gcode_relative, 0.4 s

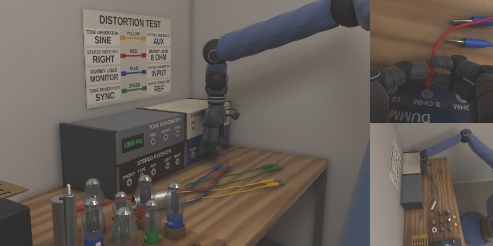R 881 -469 34, 0 0 -100, -33 94 0, 3, tips 0 -15 159, 15 10 160, -15 11 161. Base. Camera -6 528 403, 71 -68 -19, -69 -72 0

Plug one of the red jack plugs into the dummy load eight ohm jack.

G91 G1 X2.1 Y0.9 Z1.1 A0.4 B-0.2 C-0.6 S0.0
